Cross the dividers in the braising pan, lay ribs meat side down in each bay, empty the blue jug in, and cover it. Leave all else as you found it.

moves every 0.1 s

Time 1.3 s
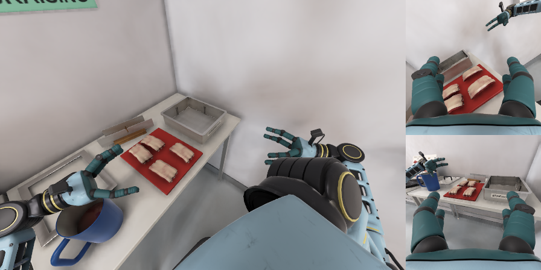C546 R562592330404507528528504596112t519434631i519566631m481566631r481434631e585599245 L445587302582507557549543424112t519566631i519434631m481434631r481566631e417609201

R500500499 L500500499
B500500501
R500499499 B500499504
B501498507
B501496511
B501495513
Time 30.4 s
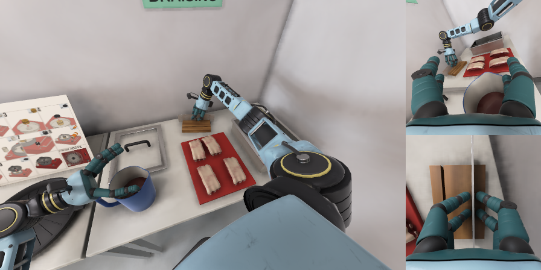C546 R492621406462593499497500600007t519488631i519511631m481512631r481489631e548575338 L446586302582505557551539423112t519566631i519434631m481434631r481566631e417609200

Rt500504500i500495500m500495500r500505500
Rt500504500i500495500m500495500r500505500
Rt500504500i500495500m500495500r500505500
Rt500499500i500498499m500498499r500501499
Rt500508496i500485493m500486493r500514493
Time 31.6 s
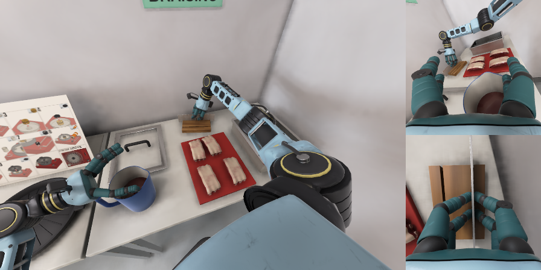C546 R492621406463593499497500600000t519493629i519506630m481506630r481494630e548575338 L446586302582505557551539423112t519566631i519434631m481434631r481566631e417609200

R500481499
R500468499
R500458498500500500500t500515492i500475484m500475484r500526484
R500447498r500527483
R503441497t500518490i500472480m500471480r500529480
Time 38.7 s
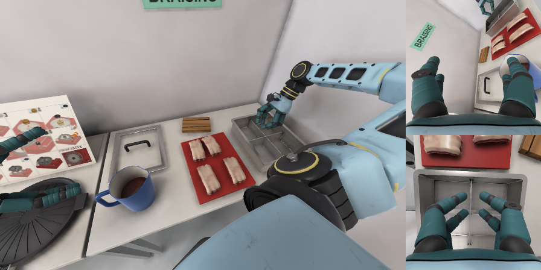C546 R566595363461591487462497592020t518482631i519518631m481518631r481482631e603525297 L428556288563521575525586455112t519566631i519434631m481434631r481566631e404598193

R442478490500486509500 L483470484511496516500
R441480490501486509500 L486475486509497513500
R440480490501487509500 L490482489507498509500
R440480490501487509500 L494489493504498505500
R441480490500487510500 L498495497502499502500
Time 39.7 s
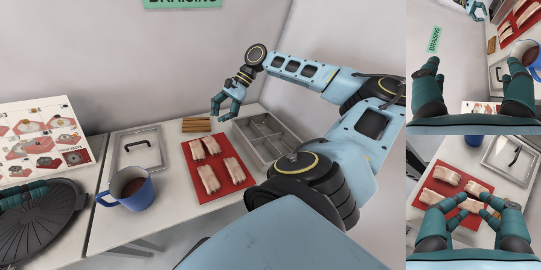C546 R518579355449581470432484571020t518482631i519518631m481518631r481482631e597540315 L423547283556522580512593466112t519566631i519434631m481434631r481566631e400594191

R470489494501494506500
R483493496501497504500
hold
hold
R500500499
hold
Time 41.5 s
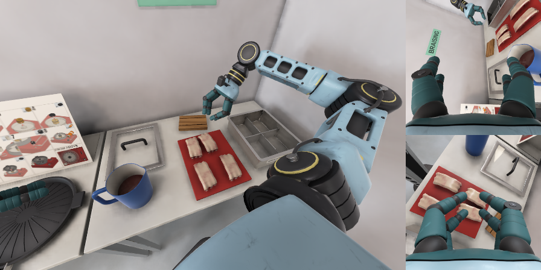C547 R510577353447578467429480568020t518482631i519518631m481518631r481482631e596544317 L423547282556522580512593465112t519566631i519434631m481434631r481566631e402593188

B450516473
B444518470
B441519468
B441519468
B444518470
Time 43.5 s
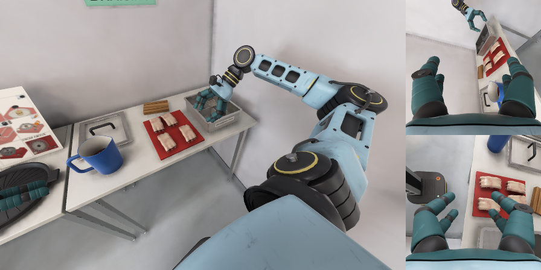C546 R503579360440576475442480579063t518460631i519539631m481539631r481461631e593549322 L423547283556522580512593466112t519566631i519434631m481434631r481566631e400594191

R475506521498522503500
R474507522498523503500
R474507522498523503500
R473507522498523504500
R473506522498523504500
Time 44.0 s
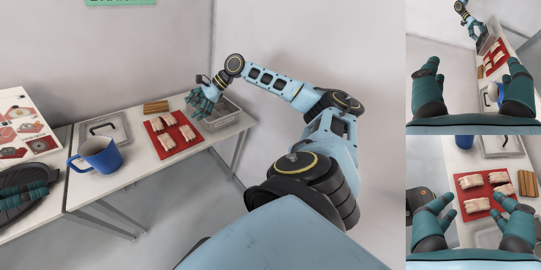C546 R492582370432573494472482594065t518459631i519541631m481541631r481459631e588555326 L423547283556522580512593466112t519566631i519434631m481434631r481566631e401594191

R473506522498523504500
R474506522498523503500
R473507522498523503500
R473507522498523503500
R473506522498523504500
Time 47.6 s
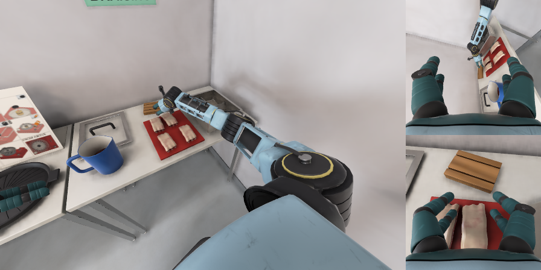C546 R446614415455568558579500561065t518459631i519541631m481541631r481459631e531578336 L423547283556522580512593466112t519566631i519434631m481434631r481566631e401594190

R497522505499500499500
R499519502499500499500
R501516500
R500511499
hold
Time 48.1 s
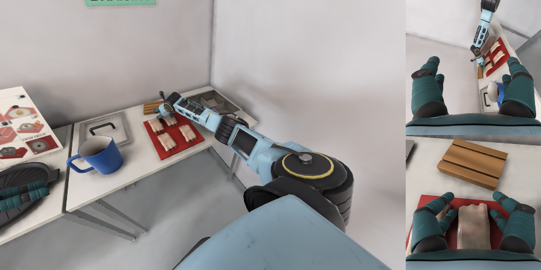C546 R445622416456569557579500561065t518459631i519541631m481541631r481460631e527579334 L423547283556522580512593466112t519566631i519434631m481434631r481566631e401594190

Rr500498500
hold
R501499499
hold
Rt500506500i500494500m500494500r500506500
R501499499499500499500t500513500i500488500m500488500r500512500
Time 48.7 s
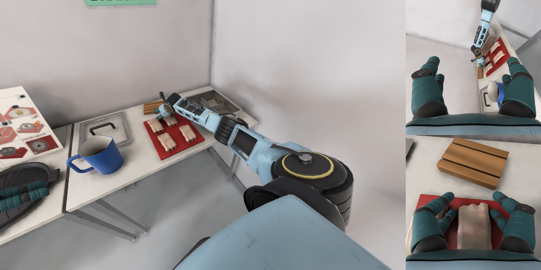C546 R445622416456569557579500561065t518460631i519541631m481541631r481459631e527579334 L423547283556522580512593466112t519566631i519434631m481434631r481566631e401594190

R501498499499499498500t500512500i500488500m500488500r500512500
Rt501500500i500499500m500499500r500501500
R501499499499500498500t500499500i500497499m500495499r500505499
R501499499498500499500t500500499i500497499m500493499r500507499
R500499499498500499500t500506499i500492499m500489498r500511499
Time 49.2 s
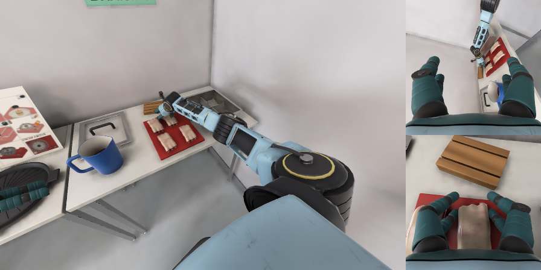C546 R444622416457572555578499562046t519469631i519531631m481535631r481465631e525578334 L423547283556522580512593466112t519566631i519434631m481434631r481566631e401594190

R501499499498500499500
R501497499498500499500t500503500
R502491497
R504482495
R506473492e515494507
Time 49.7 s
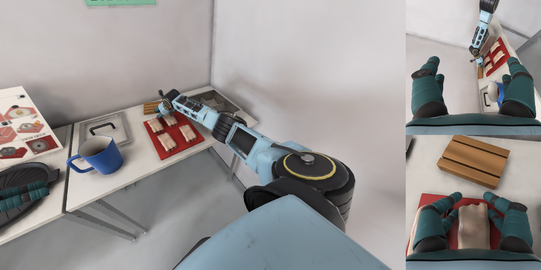C546 R445620416458573553578500562035t519473630i519525630m481534631r481466631e525577334 L423547283556522580512593466112t519566631i519434631m481434631r481566631e401594190

R509466489
R513461483
R517457478
R519452476501500500500
R519448477502500501500
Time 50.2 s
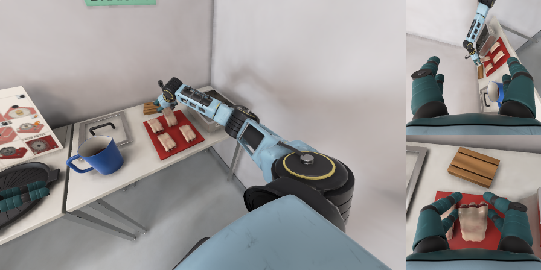C546 R449605410458573553579500562035t519473630i519524630m481534631r481466631e537575338 L423547283556522580512593466112t519566631i519434631m481434631r481566631e401594190

R516444480503500502500
R515442486503500503500e518483506
R522448499504501503500
R531458513505502504500
R540475527506502504500
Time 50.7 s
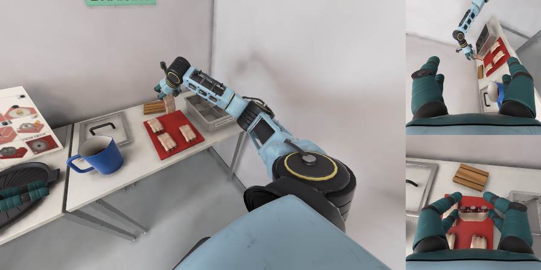C546 R459581406456568558579500561035t519473630i519524630m481534631r481466631e547569340 L423547283556522580512593466112t519566631i519434631m481434631r481566631e401594191

R546489535506502504500
R549497539505503504500
R549500540505504504500
R549499540505504503500
R549499541506503503500e519495497
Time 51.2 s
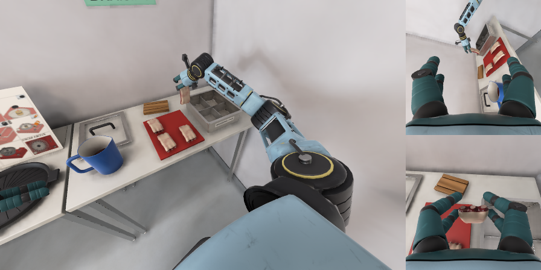C546 R476579421454561564581500558035t519473630i519524630m481534631r481466631e559569339 L423547283556522580512593466112t519566631i519434631m481434631r481566631e401594190

R549500540506503503500
R549500540506503503500
R549500540505504504500
R548500540505504504500
R546500538505504503500
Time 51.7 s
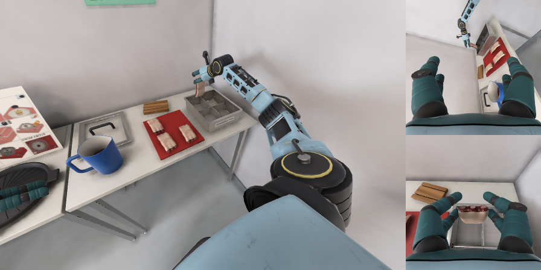C546 R497579440454554571584500554035t519473630i519524630m481534631r481466631e563567338 L423547283556522580512593466112t519566631i519434631m481434631r481566631e400594190

R542500535505503503500
R534500527505503502500
R524500519
R513499509
R505498503501501500500
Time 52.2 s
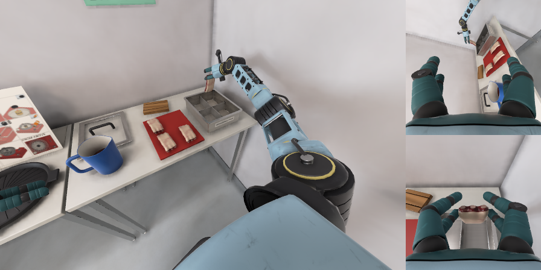C546 R513579453455548575586500551035t519473630i519524630m481534631r481466631e560566339 L423547283556522580512593466112t519566631i519434631m481434631r481566631e400594190

R501498499
hold
hold
hold
hold
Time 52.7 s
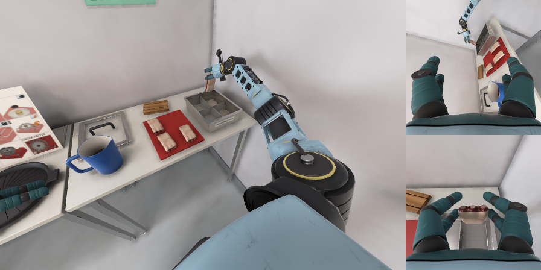C546 R514579454455547576586500551035t519473630i519524630m481534631r481466631e560566339 L423547283556522580512593466112t519566631i519434631m481434631r481566631e400594190

R499497497
hold
hold
hold
hold
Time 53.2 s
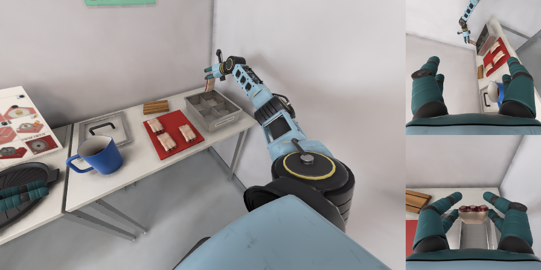C546 R513579453455547576586500551035t519473630i519524630m481534631r481466631e560566339 L423547283556522580512593466112t519566631i519434631m481434631r481566631e400594190

hold
hold
hold
hold
hold
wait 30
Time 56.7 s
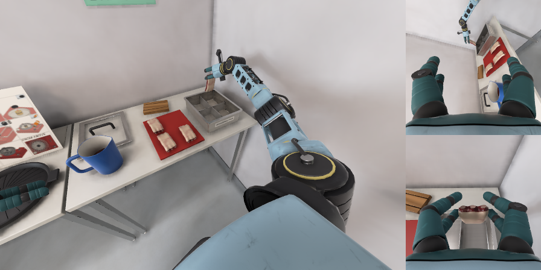C546 R513579453455547576586500551035t519473630i519524630m481534631r481466631e560566339 L423547283556522580512593466112t519566631i519434631m481434631r481566631e400594190

R500506499
R500516500
R500528501
R500536500
R500537500
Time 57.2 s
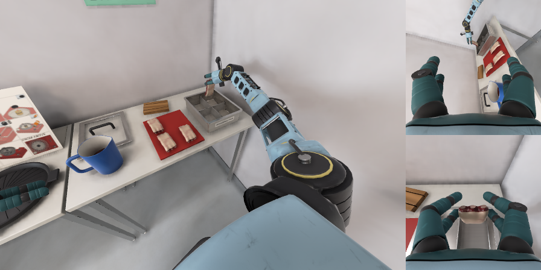C546 R513587454455547576586500551035t519473630i519524630m481534631r481466631e558569339 L423547283556522580512593466112t519566631i519434631m481434631r481566631e401594190

R501534499
R500530498
R501526496
R505520490499500500500
R509514483498499499500e523505492
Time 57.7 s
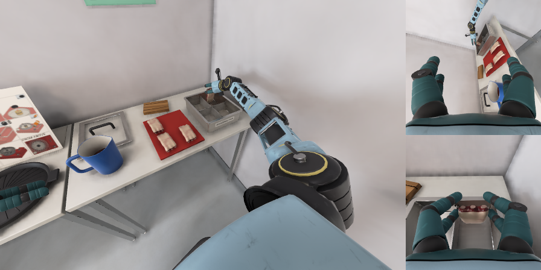C546 R514602453455548576586500551035t519473630i519524630m481534631r481466631e558574337 L423547283556522580512593466112t519566631i519434631m481434631r481566631e401594190

R511511479493499496500
R511512480488499493500
R509516484484500491500
R507520487482500490500
R506521490483500490500
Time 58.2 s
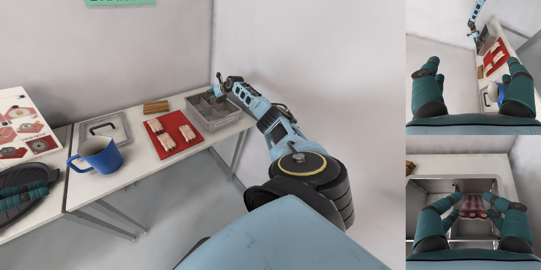C546 R518608447460563566586500551035t519473630i519524630m481533631r481466631e563572337 L423547283556522580512593466112t519566631i519434631m481434631r481566631e400594191

R504520491484500490500
R503516493487500492500
R501512494490500494500
hold
R500502497
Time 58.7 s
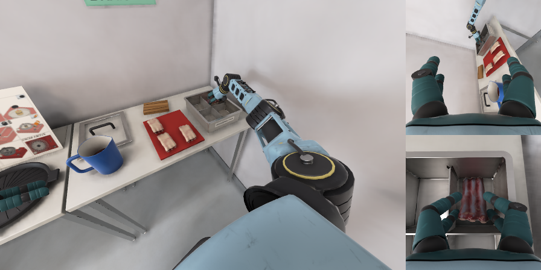C546 R520615444468578553586500552035t519473630i519524630m481533631r481466631e554569339 L423547283556522580512593466112t519566631i519434631m481434631r481566631e401594190

hold
hold
hold
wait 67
Rt500499500i500501500m500492499r500509499
R500498498t500494501i500507501m500498500r500503500
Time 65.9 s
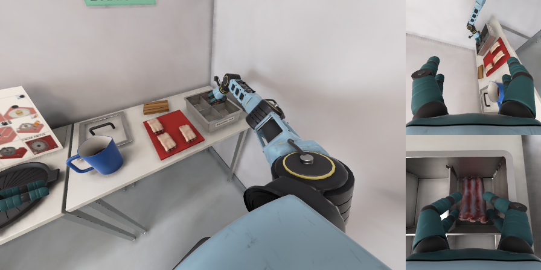C546 R520615444468578553586500551035t519473630i519524630m481533631r481466631e553569339 L423547283556522580512593466112t519566631i519434631m481434631r481566631e401594190

R500497498t500488501i500514501m500505500r500496500
R500496498t500487501i500515501m500507500r500493500
R501489498m500507500r500493499
R501479498m500506500r500495500
R501465499m500503500r500498500
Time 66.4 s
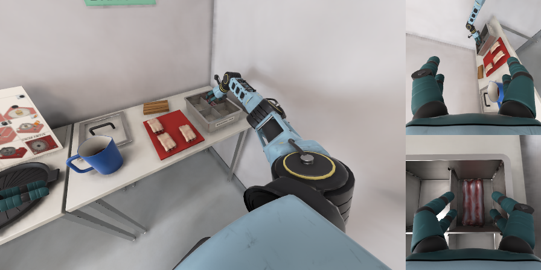C546 R520612444468578553586500551064t519459631i519540631m481541631r481459631e554568340 L423547283556522580512593466112t519566631i519434631m481434631r481566631e401594190

R498453498m500501500
R490448493m500499500
R480450487501501500500
R466466479502501501500
R455483473502501501500e509505496
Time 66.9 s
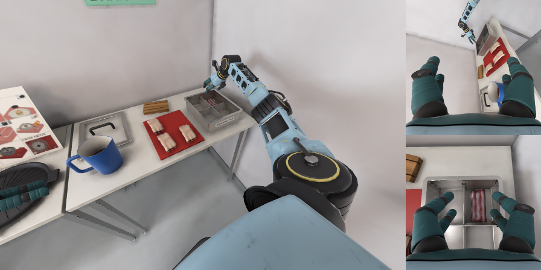C546 R514593441469578554586500551065t519459631i519541631m481541631r481459631e557564340 L423547283556522580512593466112t519566631i519434631m481434631r481566631e401594190

R447496469502501502500e505509496
R444500467502501502500e499508498
R443502467503501502500
R444501467503501502500
R444501467503501502500
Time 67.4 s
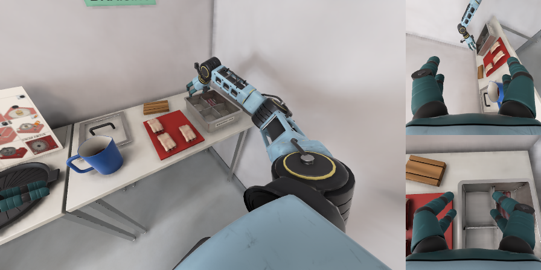C546 R490593428468575558587499549065t519459631i519541631m481541631r481459631e557568339 L423547283556522580512593466112t519566631i519434631m481434631r481566631e401594190

R444501468503501502500
R444501468
R444501468502500502500e471506501
R444500467503501502500e470505500
R444500467503501502500e466504499
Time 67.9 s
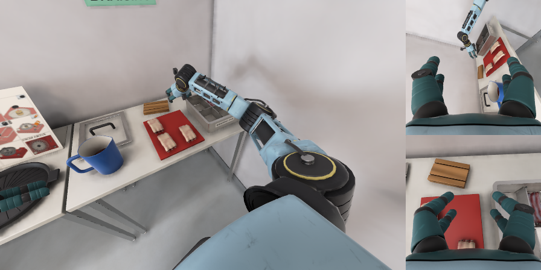C546 R466593414467572562588500547065t519459631i519541631m481541631r481459631e547571340 L423547283556522580512593466112t519566631i519434631m481434631r481566631e401594190

R444501468503501502500
R445501468503501502500
R445506470503501502500
R448512474503501502500
R458525485
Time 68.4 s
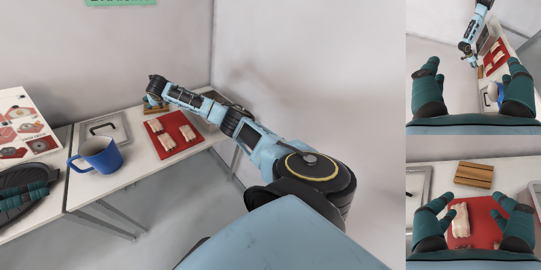C546 R442596402467568565589500545065t519459631i519541631m481541631r481459631e529574337 L423547283556522580512593466112t519566631i519434631m481434631r481566631e401594190

R471535495e472507490
R484536503
R493529505
R499517504
hold
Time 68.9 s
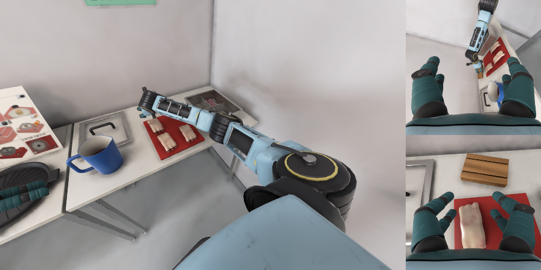C546 R433608401467567566589500545065t519459631i519541631m481541631r481459631e522576334 L423547283556522580512593466112t519566631i519434631m481434631r481566631e401594190

hold
hold
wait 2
R502500500
R502500501
hold
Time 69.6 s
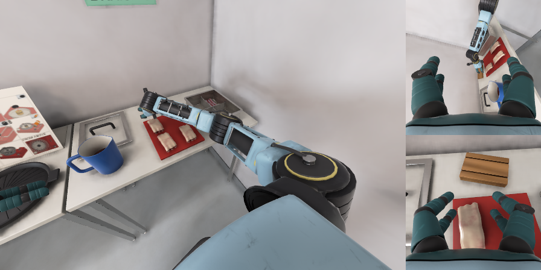C546 R433609402467567566589500545065t519459631i519541631m481541631r481459631e522576334 L423547283556522580512593466112t519566631i519434631m481434631r481566631e401594190

hold
hold
R498504501500499500500
R494509504500496500500
R490516506500494500500
R488520506499493500500
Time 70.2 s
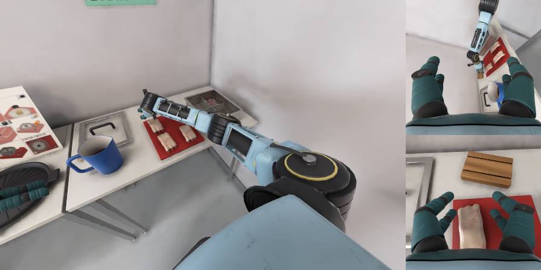C546 R431612404464567565587500549065t519459631i519541631m481541631r481459631e519576333 L423547283556522580512593466112t519566631i519434631m481434631r481566631e401594191

R490521505499495499500
R494520503499497499500
R497518501499498500500
R500515500499499500500
R502510499
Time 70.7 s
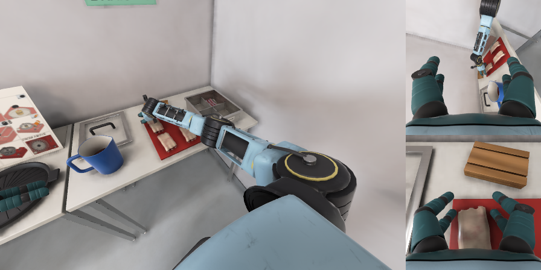C546 R428620405462569562585500553065t519459631i519541631m481541631r481459631e514577330 L423547283556522580512593466112t519566631i519434631m481434631r481566631e401594190

hold
hold
R501499499
hold
hold
R501499499499500500500t500505500i500494500m500494500r500506500
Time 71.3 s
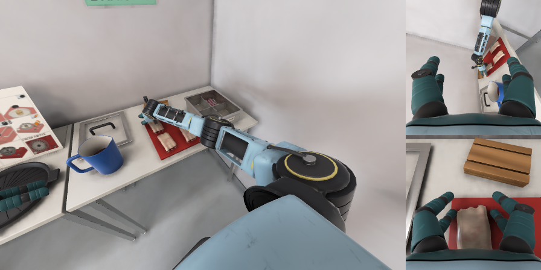C546 R428622405462569561585500553065t519459631i519541631m481541631r481459631e514577330 L423547283556522580512593466112t519566631i519434631m481434631r481566631e401594190

R501499499498499499500t500511500i500488500m500488500r500512500
Rt500511500i500488500m500488500r500512500
R501499500498500499500t500501500i500499500m500499500r500501500
R501499500498500499500t500499499i500498499m500495499r500505499
R501499500498500499500t500500499i500497499m500493499r500507499
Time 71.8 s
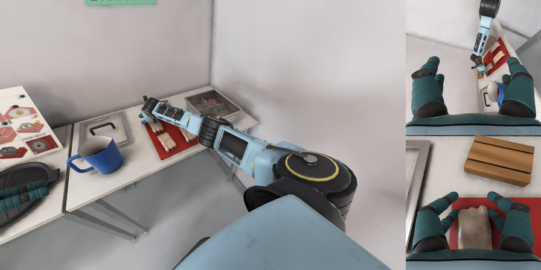C546 R428622405463572559584500554048t519467631i519531631m481534631r481465631e512576329 L423547283556522580512593466112t519566631i519434631m481434631r481566631e401594191

R501499499498500499500t500506499i500492499m500489499r500511499
R502497499498500499500i500493499r500511499
R503490497499500499500
R504481495
R507471491
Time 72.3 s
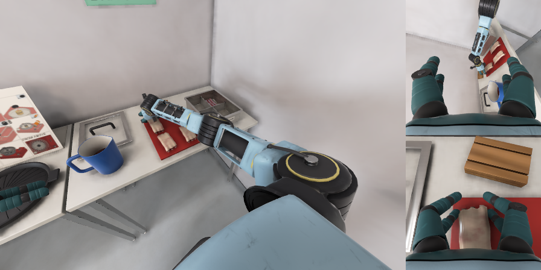C546 R428618404463573557584500554035t519473630i519524630m481534631r481466631e512575330 L423547283556522580512593466112t519566631i519434631m481434631r481566631e401594190

R510463487e522496513
R514457480
R517453474
R518448472501500501500
R517444474502500501500
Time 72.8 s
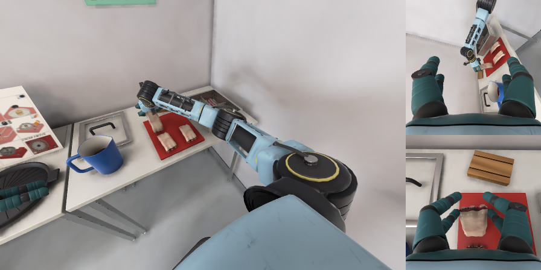C546 R434601396463573558584500554035t519473630i519524630m481534631r481466631e524574336 L423547283556522580512593466112t519566631i519434631m481434631r481566631e401594190

R516439481504500502500e517484510
R517439490505500503500
R527452508505501504500
R538470525506501504500
R547486538506501504500
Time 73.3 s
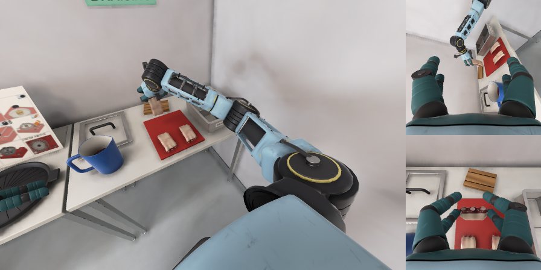C546 R445579397460566564585500553035t519473630i519524630m481534631r481466631e534569340 L423547283556522580512593466112t519566631i519434631m481434631r481566631e401594191

R551495543506500504500
R552499545506501503500e540499501
R551500545506501503500
R551500545506501503500
R551501544506501504500
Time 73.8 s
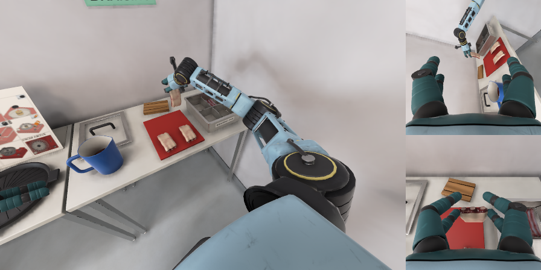C546 R467579417457558569585500552035t519473630i519524630m481534631r481466631e551569340 L423547283556522580512593466112t519566631i519434631m481434631r481566631e401594190

R551500544506501504500
R551500544507501504500
R549500543506501503500e517494498
R546500540506501503500
R537500532505501502500
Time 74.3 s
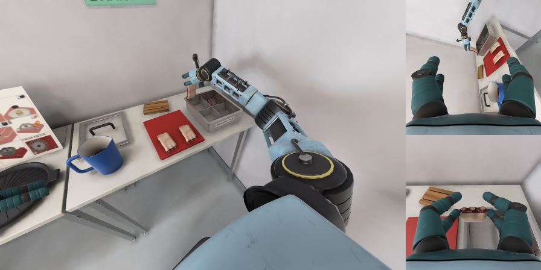C546 R487579437455549574586500552035t519473630i519524630m481534631r481466631e560568338 L423547283556522580512593466112t519566631i519434631m481434631r481566631e401594190

R527499522504501502500
R515499512
hold
hold
R500498498
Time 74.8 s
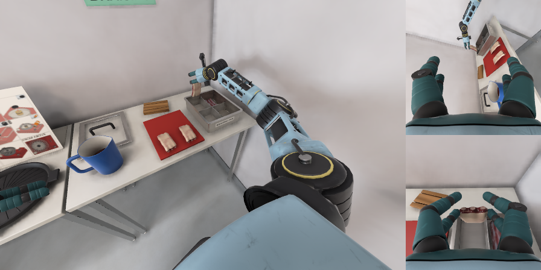C546 R493580442455547576586500551035t519473630i519524630m481534631r481466631e562568338 L423547283556522580512593466112t519566631i519434631m481434631r481566631e401594190

hold
hold
hold
R499498497
hold
